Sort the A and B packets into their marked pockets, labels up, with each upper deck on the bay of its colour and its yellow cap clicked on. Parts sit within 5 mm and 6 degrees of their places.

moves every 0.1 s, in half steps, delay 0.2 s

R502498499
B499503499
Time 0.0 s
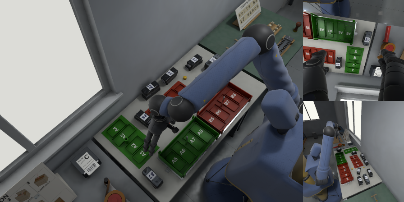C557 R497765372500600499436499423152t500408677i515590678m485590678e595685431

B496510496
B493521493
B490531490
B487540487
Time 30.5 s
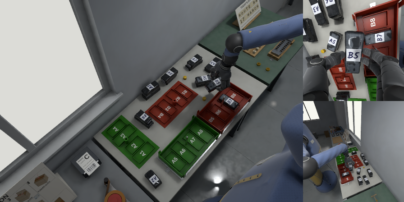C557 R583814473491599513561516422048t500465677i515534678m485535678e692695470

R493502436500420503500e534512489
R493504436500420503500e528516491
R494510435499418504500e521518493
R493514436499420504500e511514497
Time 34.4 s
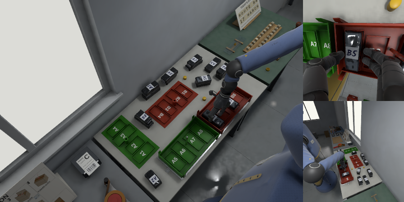C557 R578841436483597483569524568055t500460677i515538678m485538678e686709474

R500486497
R497472497
R489454497501504499500
R476442499501510499500t500496500i500504500m500504500e493472501
R455442497501518499500t500488500i500512500m500512500e472468509
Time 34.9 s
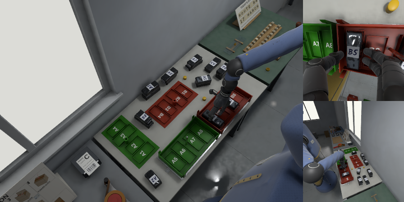C557 R577836436483597483570524567055t500460677i515538678m485538678e686707473

R438450497503526497500t500480500i500520500m500520500e441470514
R415458500504534496500t500480500i500520500m500520500
R397466502504540493500
R387476500504546493500
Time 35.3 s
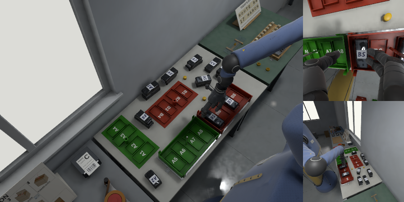C557 R564825436482598488582521553091t500442677i515556678m485556679e673700477

R383486499503548494500e363482513
R384492497503548494500e361484506
R383494499503546494500
R383496499503546494500
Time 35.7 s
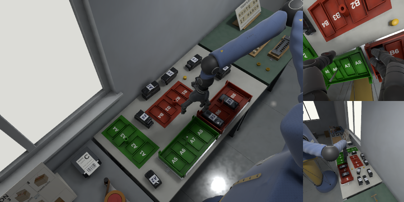C557 R539822437485599496597515521103t500436677i515562678m485562678e641695480

R383498502501548493500
R383498502501548493500e368504479
R384498500501548493500e378504475
R384500500500548494500e380512468
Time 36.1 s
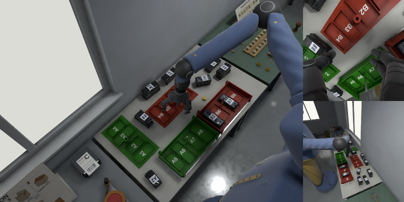C557 R512822438491600501598509485103t500436677i515562678m485562678e611695477

R384502500500546494500
R385504502499546496500
R390510500499544496500
R408514502499538496500
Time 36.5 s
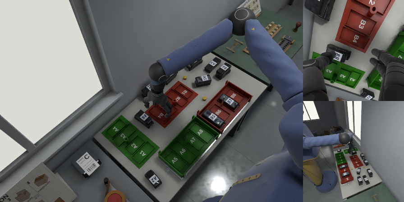C557 R487823439497600501587503451103t500436677i515562678m485562678e585698469

R429516500499528499500e429512463
R460518500500516500500e453496473
R483512500501506501500e477494486
Re493500496
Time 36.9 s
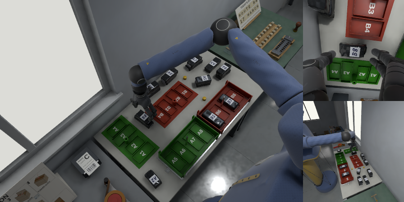C557 R471827440500600500575499433103t500436677i515562678m485562678e571702462

R501500499
hold
hold
hold
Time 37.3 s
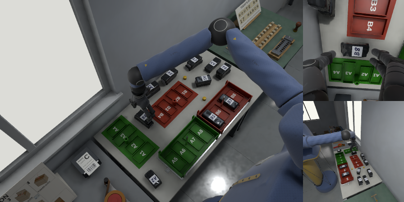C557 R470828440500600500574500432103t500436677i515562678m485562678e568700460

R500506494500502500500
R503516492
R503526492500502500500
R503532494500502500500
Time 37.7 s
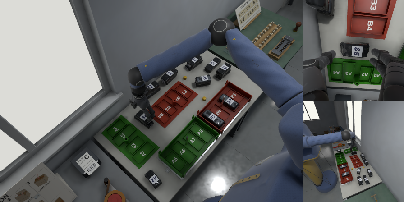C557 R470830440500600500573500432103t500436677i515562678m485562678e568701460

R501534496
R500530497t500506500i500496500m500496500
R500522497t500512500i500488500m500489500
R500512497t500506500i500496500m500496500
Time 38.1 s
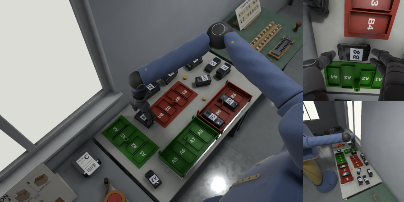C557 R471838439500600500572500431101t500437677i515561678m485561678e567707460

R499506496t500501500m500501500
Rt500504500i500498500m500498500
R500504497t500508500i500494500m500494500
R500500497
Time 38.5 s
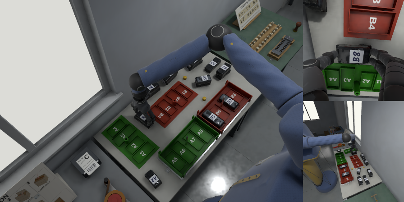C557 R471840439500600500573500431093t500442677i515557678m485558678e567708460

R503488497t500510499i500491500m500492500
R507476499
R523470503t500511499i500491500m500492500
R545470508
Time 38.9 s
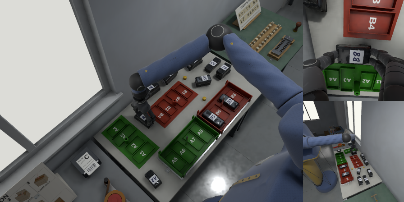C557 R471839439500600500573500431091t500444677i515557678m485557678e567708460

R576468517e564474532
R599470522500502500500e586474541
R608472525e595480541
R612472527e605480539
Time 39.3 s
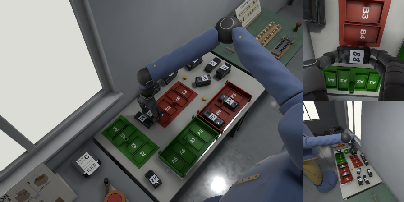C557 R484833442499600500572501431090t500444677i515557678m485557678e577703465

R616474528e605484534
R616476525e609482529
R615476527
R615476527
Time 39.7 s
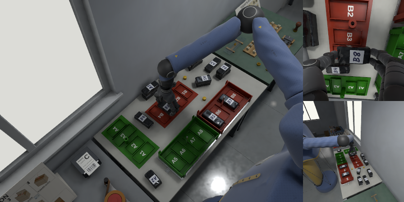C557 R512827449499600500572501431090t500444677i515557678m485557678e607696476

R617476527
R617476527e616488508
R615476527500502497500e613488503
R615476527e620494498
